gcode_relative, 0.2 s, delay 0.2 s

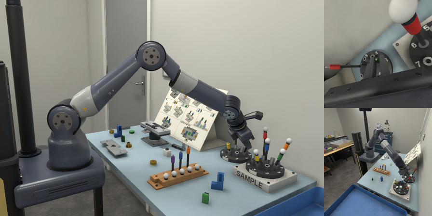R 702 -267 76, 61 8 -79, -27 -91 -30, 12. Base. Camera -155 -959 480, 52 82 -24, 85 -53 2

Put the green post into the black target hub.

G91 G1 X0.0 Y0.0 Z0.0 A0.0 B0.0 C0.0 S23.6
